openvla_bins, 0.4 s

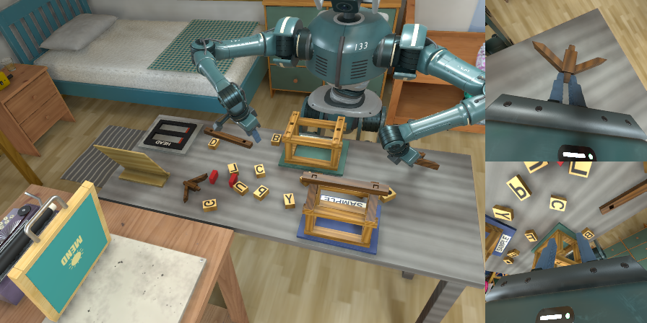R 37 -90 1242, 36 51 78, -59 -52 62, 39. L 572 -6 1221, 61 31 73, 49 57 -65, 11. Base. Camera 1001, -12 -70 -70

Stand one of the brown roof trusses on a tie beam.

128 128 128 128 128 128 90 91 98 118 88 54 103 0 128 128 128
